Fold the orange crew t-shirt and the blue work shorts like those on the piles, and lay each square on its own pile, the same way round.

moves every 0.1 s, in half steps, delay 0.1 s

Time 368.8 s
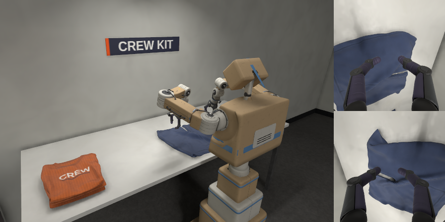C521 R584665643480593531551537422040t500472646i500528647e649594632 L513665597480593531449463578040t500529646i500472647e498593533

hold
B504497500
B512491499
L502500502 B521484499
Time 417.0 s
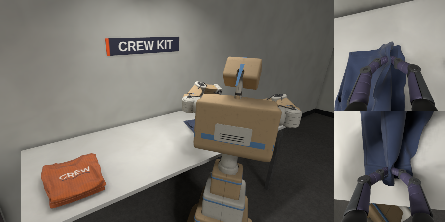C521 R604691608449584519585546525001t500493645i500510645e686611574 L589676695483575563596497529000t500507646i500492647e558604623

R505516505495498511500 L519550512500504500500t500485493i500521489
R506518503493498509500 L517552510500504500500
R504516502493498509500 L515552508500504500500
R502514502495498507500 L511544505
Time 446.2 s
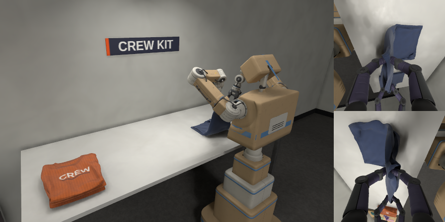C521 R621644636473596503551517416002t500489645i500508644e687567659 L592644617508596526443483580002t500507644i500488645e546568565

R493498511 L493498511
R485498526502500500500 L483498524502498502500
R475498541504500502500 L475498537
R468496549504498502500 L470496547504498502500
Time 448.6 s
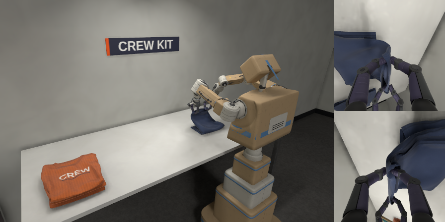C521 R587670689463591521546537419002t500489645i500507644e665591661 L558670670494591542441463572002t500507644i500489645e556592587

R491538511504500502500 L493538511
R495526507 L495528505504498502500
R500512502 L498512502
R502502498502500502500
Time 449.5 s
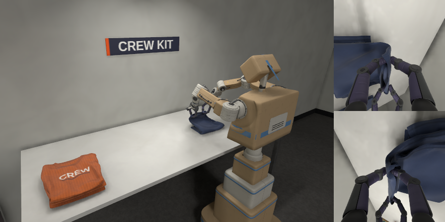C521 R584679693461589523545540420002t500489645i500507644e662598660 L556679674492589544442460571002t500507644i500489645e557599589

R491514505504502502500 L492514503502500500500
R487524509 L487524507504500502500
R484528512506502503500 L483530510506500503500
R484532514506502503500 L482534512506498503500
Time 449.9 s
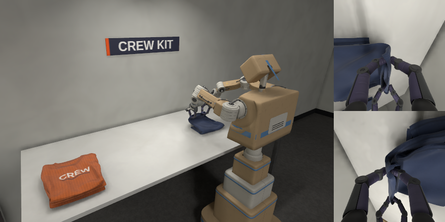C521 R582682694461589524544541420002t500489645i500507644e660601659 L554682675492589545442459570002t500507644i500489645e558602590

R484534512505502505500 L483536510505498505500
R484536512505500505500 L485536510505498505500
R486536513506500503500 L485536508
R489532509506502503500 L487532509504500502500
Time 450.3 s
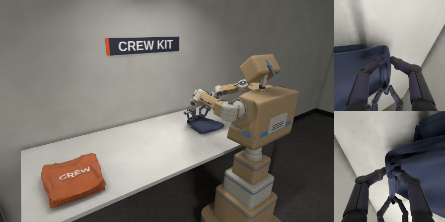C521 R578689698459587527542544421002t500489645i500507644e655609656 L550690678490587548442456568002t500507644i500489645e561610591

R491530507 L489530507506500503500
R495524505 L492522503
R496516502504500502500 L494516499
hold
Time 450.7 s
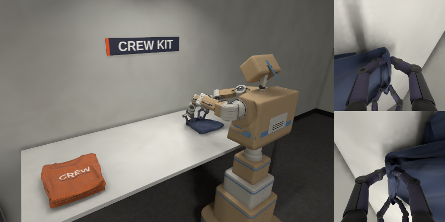C521 R576696700459586529541546422002t500489645i500507644e650618649 L547696681489586550442454567002t500507644i500489645e565618592

R504500496
hold
hold
hold
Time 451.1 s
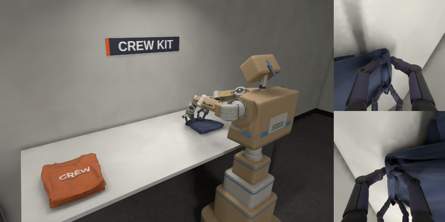C521 R575697701458586530541548422002t500489645i500507644e649620648 L547697681489586550443453567002t500507644i500489645e567620593

hold
Rt500522488i500471482 Lt500479488i500532481
Rt500507495i500489494 Lt500495496i500514493
Rt500490500i500512501 Lt500514501i500492501
Rt500483501i500521503 Lt500521502i500484502
Rt500482501i500524503 Lt500521501i500480502
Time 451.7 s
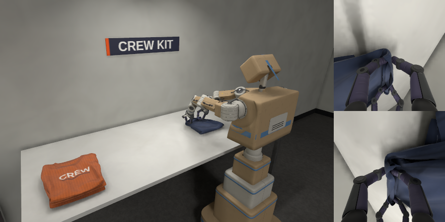C521 R575697701458585530541548422010t500484645i500510644e649620648 L547698681489586550442453567010t500514645i500488645e567620593

Rt500489501i500520502 Lt500513500i500482501
Rt500497500i500514501 Lt500503500i500490501
Rt500501500
Rt500502500i500499500 Lt500497500i500505500
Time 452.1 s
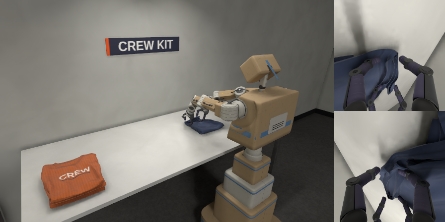C521 R575697701458585531541548422042t500470646i500529646e649620648 L547697681488586550443453567043t500530646i500471646e567620593

R507496495t500506499i500489499 L503496494t500492498i500514497
R507494495t500511497i500482496 L500494496t500497499i500504499
R504492496t500510497i500484496 L500490496t500501501i500497501
R504490498t500506499i500491498 L501488494t500504501
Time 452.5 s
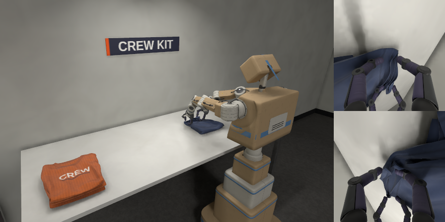C521 R575697701458586530541548422022t500478644i500517644e649620648 L547697681489586550443453567030t500525645i500478645e568620593

R504490496i500499501 L501490494i500495501
Rt500500501i500502502 L501492494
Rt500499501i500503502
Ri500503502
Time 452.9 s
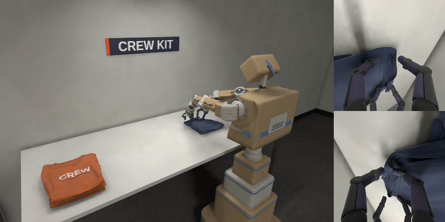C521 R574696701458585530541548422016t500481644i500513644e648620647 L546696682489586550443453567039t500528646i500472647e569621593

Rt500499501
Ri500502501
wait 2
R506492499502502502500t500499501i500502501 L503494494504498504500t500502500i500498500
R505486505507502505500t500495501i500507501 L502490498509496507500
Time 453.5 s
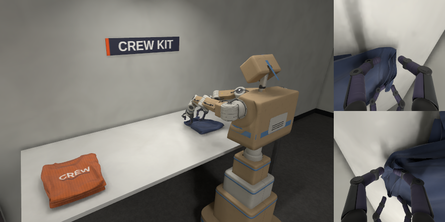C521 R574696701458585530541548422020t500480645i500516646e648620647 L546696682488586550443453567040t500528646i500472646e570621593

R505482511513502510500t500490501i500513501 L502486504513496510500
R502484516515502512500t500489500i500514500 L501486510517496512500
R501488522513504510500 L498490516515496510500
R499494524511504507500 L492494517513496508500
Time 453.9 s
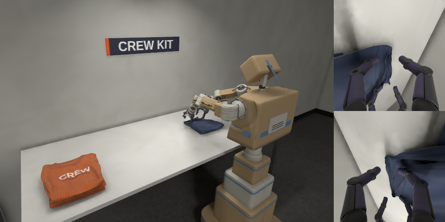C521 R574693705453580538536557426042t500470646i500528647e653617653 L546694685481579558444443560043t500530646i500470646e564618592

R499496526513502508500t500499500 L490496519511498507500
R501494524513502510500 L490492515513498510500
R504486515509502507500 L495482507509498507500
R507474505 L500470498
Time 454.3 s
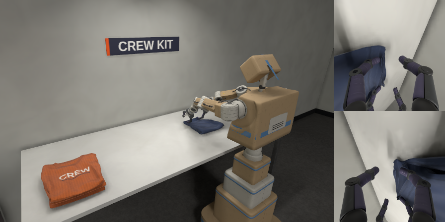C521 R573693711450574545531564430048t500468646i500532646e654619653 L544694690475573563447435554044t500530646i500470646e568622593

R506464497 L501466490
R507462495 L499466488
R507468493 L501470488
R507472493 L501472488
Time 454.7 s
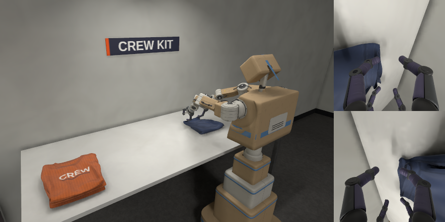C521 R574687711450573546531565431048t500468646i500532646e656615656 L543688689474573564447434554044t500530646i500470646e564617592

R505476493 L501476490
R505482495e506500501 L501482492
R505488495
hold
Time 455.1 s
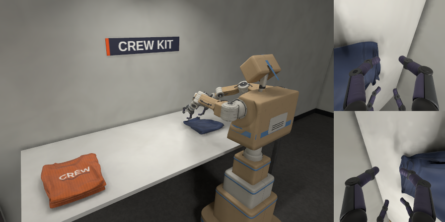C521 R574683711450573546530565431048t500468646i500532646e658611658 L543684688475573564447434554044t500530646i500470646e561612591

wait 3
L501496494
R504496496 L501496492
hold
R504496496
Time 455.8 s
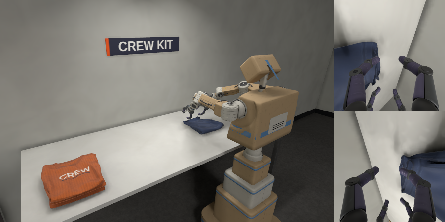C521 R574683711450573546531565430048t500468646i500532646e659611659 L543684688475573564447434554044t500530646i500470646e560612591

R504496496 L503496494
hold
R507494495 L503494492
R518484488498500496500 L506484481496500500500
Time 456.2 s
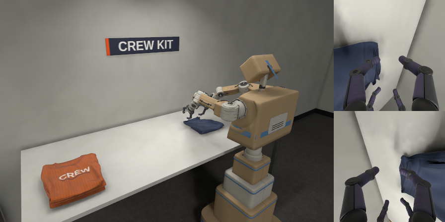C521 R575683711450573546531565430048t500468646i500532646e659611659 L543684688475573564447434554044t500530646i500470646e560612591

R533470480497500492500 L510470467492500499500
R550456470493500487500 L516452450486502498500
R561444461492500485500 L520444436482502498500
R567440458492498483500 L522438430480502500500
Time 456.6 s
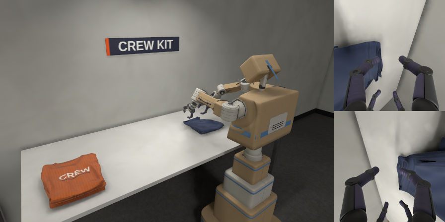C521 R580678707453576545534562429048t500468646i500532646e664604662 L545679682475576560447437557044t500530646i500470646e555605589

R568440456490498481500 L522440430478504499500
R567442458490500481500 L522440430478504497500
R569440458490500481500 L520438430478502497500
R567442458490498481500 L522440430478502497500
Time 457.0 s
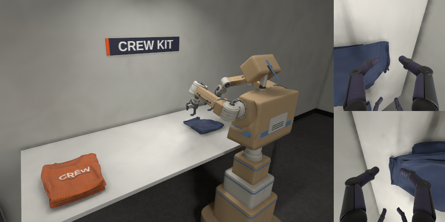C521 R594667699462583540541554426048t500468646i500532646e672592665 L550667669477583550448446566044t500530646i500470646e551592583

R567442458490498481500 L522440432478502499500
R563446461490500481500e518452488 L520444436478502499500
R557450464490500483500e514448482 L519448442480502498500
R544460471492500485500e509454479 L516460453484502498500e516460488
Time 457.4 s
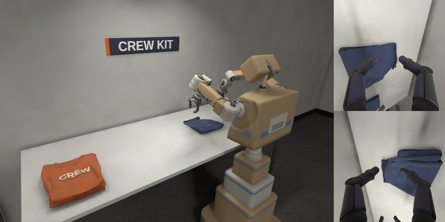C521 R607656691472589535547545424048t500468646i500532646e679581665 L554656655478589539449455573044t500530646i500470646e550581579

R533472480495500489500e504468484 L510472467490500499500e515468492
R518484488497500494500 L506484481494500499500
L503492490
hold
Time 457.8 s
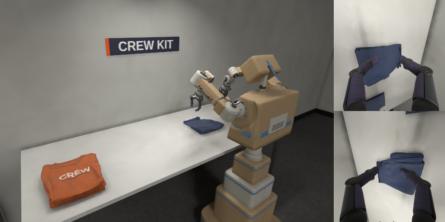C521 R615650687479592532550538423048t500468646i500532646e682574662 L556650648479592533449461577044t500530646i500470646e552575576

hold
hold
hold
R500496496 L500498498
hold
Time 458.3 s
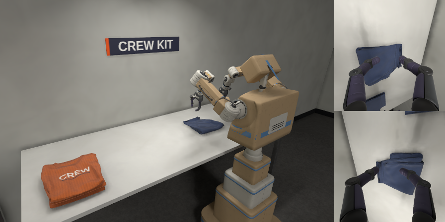C521 R615650687479593531551538422048t500468646i500532646e682574662 L556650648479593532449462577044t500530646i500470646e552574576

hold
hold
R502512486498500500500t500503500i500497500 L511510493498500498500t500499500i500501500
R503526472494500497500t500506499i500491499 L522526486495500495500
R505542460492500497500t500503500i500497500 L533542478493500493500
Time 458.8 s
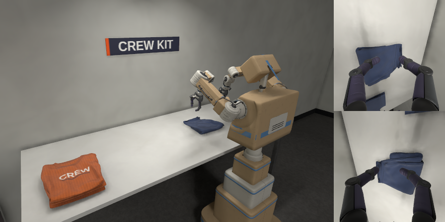C521 R614651686479593531551537422047t500468646i500532646e681574662 L557651648480593532449463577043t500530646i500470646e552575577

R506554452488500497500t500499500i500501500 L539554472491500491500
R506558446488500497500 L544558471491500491500
R506558446489500495500 L543558473491500491500
R506558446489500495500 L544558471491502491500
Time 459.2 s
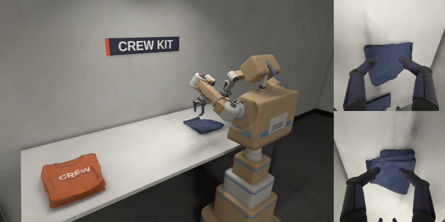C521 R615661677482595524551530420043t500470646i500529646e679579664 L564661643485595526447470579042t500529646i500471646e551580579

R506558448486500496500 L544558471491502491500
R504554450488498497500 L541554473491500491500
R505548454490498497500 L537548476493500491500
R504536464492500497500 L528536481495500493500
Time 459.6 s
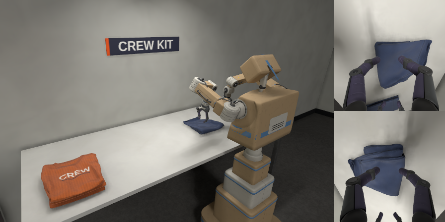C521 R616674667485597516553522418044t500469646i500530646e676586665 L573674638491598520446478581042t500529646i500471646e551587582

R503526474494500497500 L520526486496500496500
R502514484496500498500 L511514491
R503504492498500500500 L505504495
hold
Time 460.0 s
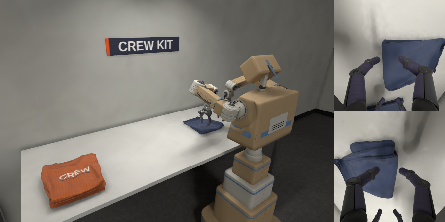C521 R617680661486598512553518417044t500469646i500530646e674590666 L577680635494598517445483582042t500529646i500471646e551591584

R502496498
hold
hold
R500496500
L500496498
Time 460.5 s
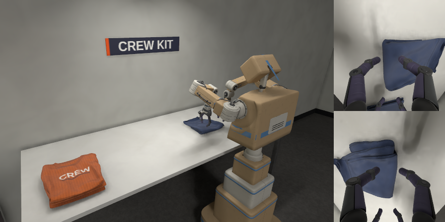C521 R617680661486598512553517417044t500469646i500530646e674590666 L577680635494598517445483582042t500529646i500471646e551591584

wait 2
L500498498
hold
R500502498 L500502498
R500510496 L500510498
R500522496 L500522500
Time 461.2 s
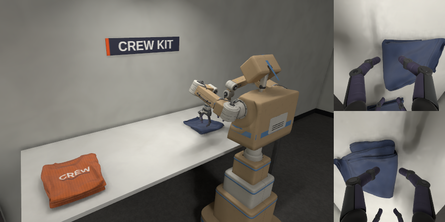C521 R617680662486598512553517417044t500469646i500530646e674590666 L577680635494598517445483582042t500529646i500471646e551591584

R500530496 L500530500
R500536496 L500536500
R500536496 L498536498500502498500
R502536496 L500538498
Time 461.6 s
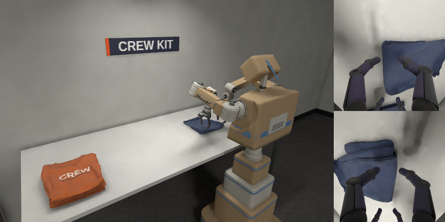C521 R617686661486598512553517417044t500469646i500530646e673594666 L577686636494598517445483582042t500529646i500471646e551596585

R500536496e490522499 L498536498500500500500
R500536498 L500536500
R502532500 L500532498e507518507
R502526498 L502526498
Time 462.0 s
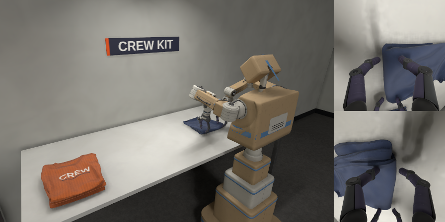C521 R617694661486598512553517417044t500469646i500530646e671599666 L577694636495598517445483582042t500529646i500471646e551601586

R500518498 L502518498
R500512498 L500512496
hold
hold
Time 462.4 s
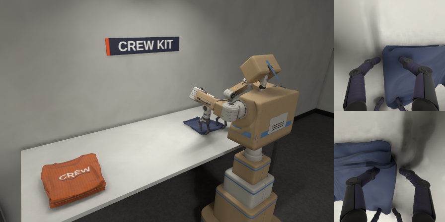C521 R617699661486598512553517417044t500469646i500530646e670602666 L577699636495598517445483582042t500530646i500471646e552603587

hold
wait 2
R500500498 L500500498
Rt500499500
R500502498 L502500498
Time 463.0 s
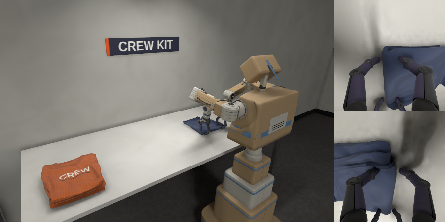C521 R617700661486598512553517417044t500469646i500530646e670603666 L577699636495598517445483582042t500530646i500471646e552604587

L502500498
R500500498
R500500498 L500500498t500500501
hold
Ri500501501 L500500498
Rt500500501
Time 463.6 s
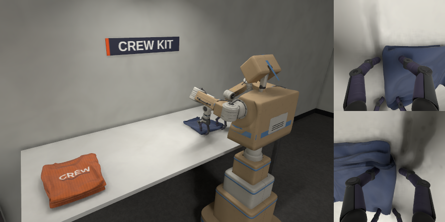C521 R616700661486598512553517417045t500469646i500530646e670603666 L577700636495598517446483582042t500530647i500471646e552604587

hold
Lt500500499
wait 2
Rt500505500i500497501 Lt500496500i500503500
R500502500t500506499i500496500 Li500505500
R500500502t500506499i500495500 L498498500t500496500
R500500504t500506499i500495500 L498500502t500495500i500505500
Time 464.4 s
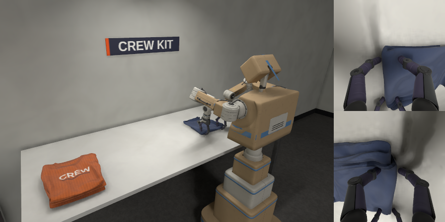C521 R616700661486598512553517417038t500473646i500527646e670603666 L577700636495598517445483582037t500528646i500474646e552604587

Rt500505500i500496500 L498500502t500495500i500505500
R498500502t500505500i500496500 L498498502t500495500i500505500
R498498502t500505500i500495500 L498498502t500495500i500505500
R498498502t500506500 L498500502t500494500i500505500
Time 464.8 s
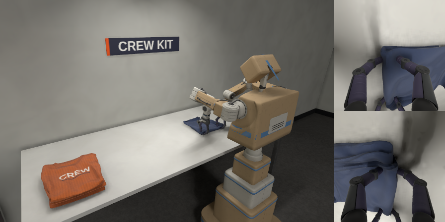C521 R616700662486598512553517417029t500477646i500523646e670603666 L576700637495598517445483582029t500524646i500478647e553604587

R500500502t500506500i500495500 L498500502t500494500i500506500
R500500502t500506500i500495500 L498500502t500494500
R500500502t500504499i500495500 L498500502t500494499i500507499
R498500502t500501499i500495500 L498500502t500493499i500508499
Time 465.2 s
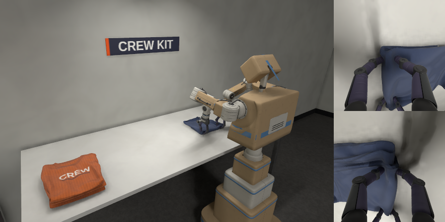C521 R615700663486598512553518417022t500481647i500519647e670603666 L576700638495598517445483582023t500519647i500480648e553604587

R498500502i500494500 L498500502t500493499i500503499
R498500502i500494500 L496502502t500496499i500506498
R500500504i500493499 L496502502t500486494i500523490
R500500502i500493499 L498500500t500476488i500538480
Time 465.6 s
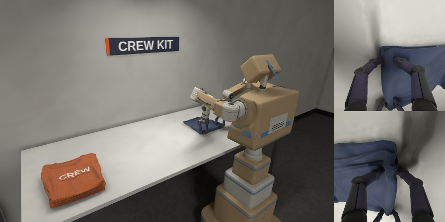C521 R615700664486598512553518417019t500481646i500516648e669603666 L575700639495598517445483582019t500516646i500481647e553604587

Ri500492499 Lt500472484i500542474
Lt500475486i500536478
Ri500492499 L498502498
Ri500492499
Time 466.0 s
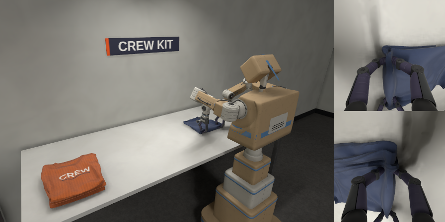C521 R615700664486598512553517417015t500481646i500513648e669603666 L575700639495598517445483582004t500511644i500490644e553604587

Ri500492499
Rt500509497i500485493
Rt500520492i500471483
Rt500529486i500460471
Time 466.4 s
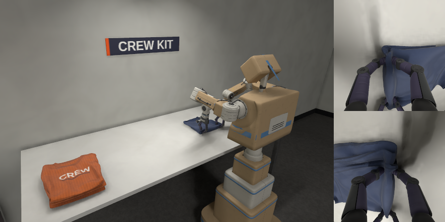C521 R615700664486598512553518417009t500482646i500508647e669603666 L575700639495598517445483582004t500511644i500490644e553604587

Rt500527486 L500500496
R500502500
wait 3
R500488504502500500500 L496490502502500502500
R495472511504500502500 L493476505506500503500
